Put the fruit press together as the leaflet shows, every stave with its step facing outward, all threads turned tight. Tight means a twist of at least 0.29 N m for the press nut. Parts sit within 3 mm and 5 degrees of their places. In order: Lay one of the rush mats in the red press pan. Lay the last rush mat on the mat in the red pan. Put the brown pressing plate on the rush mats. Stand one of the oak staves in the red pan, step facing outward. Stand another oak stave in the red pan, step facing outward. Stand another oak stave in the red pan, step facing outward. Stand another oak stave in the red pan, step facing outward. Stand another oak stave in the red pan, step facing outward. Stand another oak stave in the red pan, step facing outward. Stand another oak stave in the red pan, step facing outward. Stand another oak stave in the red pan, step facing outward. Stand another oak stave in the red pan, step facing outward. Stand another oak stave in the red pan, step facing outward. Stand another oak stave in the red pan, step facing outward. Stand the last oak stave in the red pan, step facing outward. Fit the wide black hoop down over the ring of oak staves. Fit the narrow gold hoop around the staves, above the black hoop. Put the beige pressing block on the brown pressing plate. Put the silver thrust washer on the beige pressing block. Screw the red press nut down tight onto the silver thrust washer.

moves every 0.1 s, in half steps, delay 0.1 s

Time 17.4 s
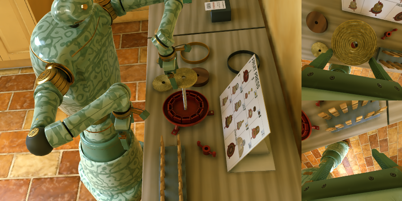C548 R441797479500600500490500400110e377751445 L486814560515599499492501400103e490750630

L496524493
hold
hold
hold
hold
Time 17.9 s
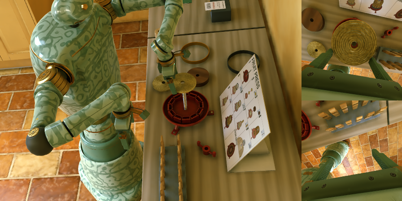C548 R441797479500600500490500400110e377751445 L485817558515599499492500400103e491752629

hold
L499500503
hold
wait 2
L499508498
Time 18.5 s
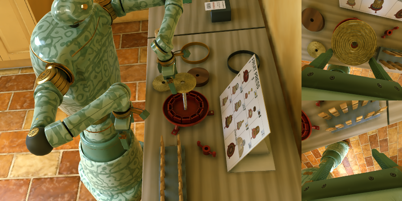C548 R441797479500600500490500400110e377751445 L485817559515599499492500400103e491752629

L501522497497500499500
L501536497
L500548500
L498558501
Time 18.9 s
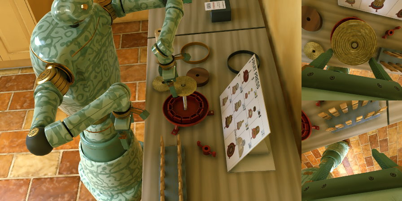C548 R441797479500600500490500400110e377751445 L485825558515599498492499400103e491757629

L499566503
L500568500
L498570501
L498570501
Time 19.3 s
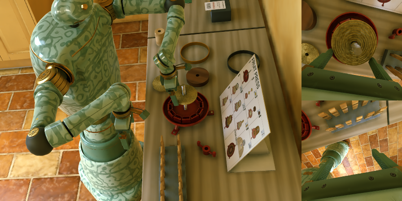C548 R441797479500600500490500400110e377751445 L485838558515599498492499400103e491764628

L498566501
L498556501
L501544502
L500522500
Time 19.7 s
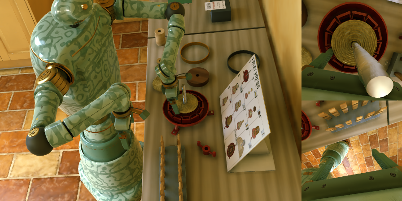C548 R441797479500600500490500400110e377751445 L485853559515599498492499400103e491774626

hold
hold
L498498501500500500510
hold
hold
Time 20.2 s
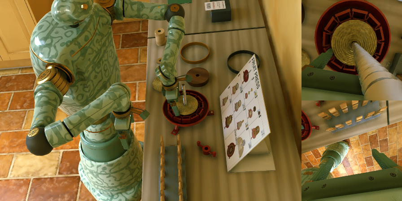C548 R441797479500600500490500400110e377751445 L485853558515599498492499400110e490775626

L501500502
L501496502
L498478501
L495460503
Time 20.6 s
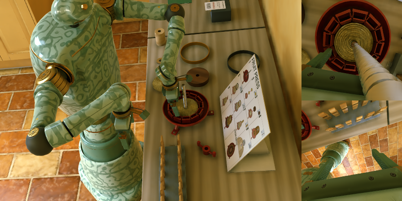C548 R441797479500600500490500400110e377751445 L485853559515599498492499400110e491774627

L493452508500508500500
L494454519503520501500
L494468541504540504500
L491484563507558505500
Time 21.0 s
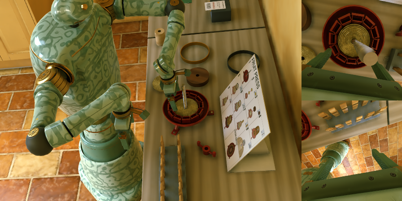C548 R441797479500600500490500400110e377751445 L484844560515599497485500401110e491769629

L490496579507576505500
L486506585507586505500
L486512585505592506500
L488516580504596507500
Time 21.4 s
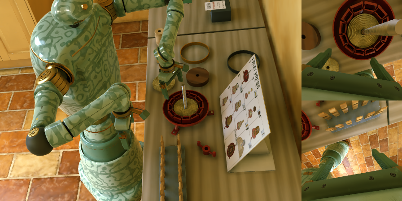C548 R441797479500600500490501400110e377751445 L481843576509599496437502423110e491763644

L489518577503594505500e485480570
L488518575500594504500e482480567
L488520575498594505500
L487522578496594504500e469512578
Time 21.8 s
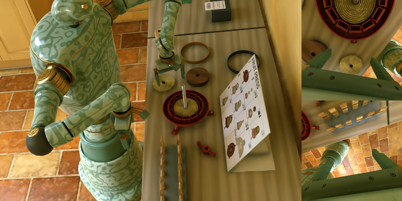C548 R441797479500600501490501400110e377751445 L478846593501600493401500483110e487759661

L486528580495594503500e460534591
L487534582492592502500e452540588
L488542571492580502500e455538571
L491548554494562501500e467534545
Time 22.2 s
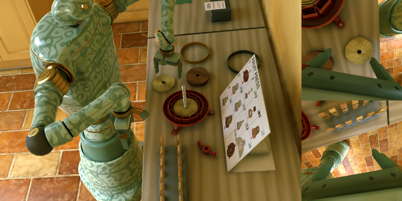C548 R441797479500600500490501400110e377751445 L475853610493599491414498551110e478764679

L495546531496538502500e482530522
L500540513498518501500e496528500
L499524503
hold
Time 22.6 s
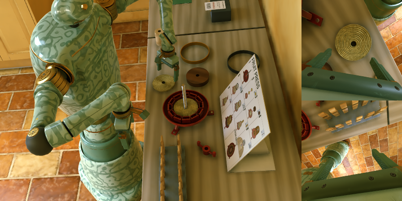C548 R441797479500600500490500400110e377751445 L473862618488599490434500575110e473771685

hold
L500498500
L500502500
L500520500
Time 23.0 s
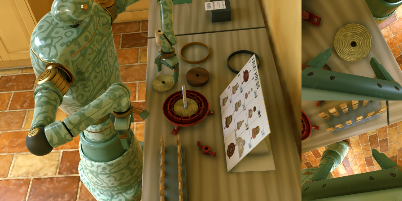C548 R441797479500600500490500400110e377751445 L473863618489599490435500576110e474772685

L498536496502500499500
L495532494
L492520493
L494508496
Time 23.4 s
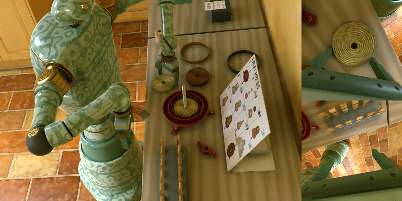C548 R441797479500600500490500400110e377751445 L473869617489599491435499576110e475775682

L497502499
hold
hold
L500500500500500500487
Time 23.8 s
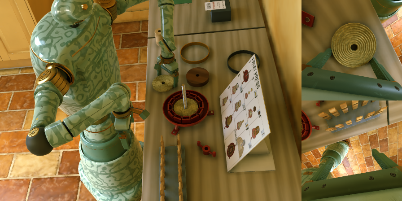C548 R441797479500600500490500400110e377751445 L472870616489599491435500576110e476775681

hold
hold
L500498500
hold
L500498500500500500493
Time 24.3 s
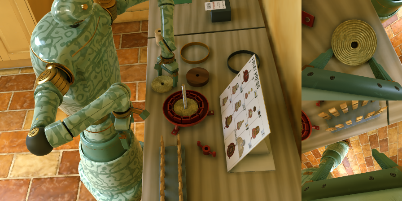C548 R441797479500600500490500400110e377751445 L472870616489599491435500576103e476776681

L500500500500500500504
hold
hold
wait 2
L500472500
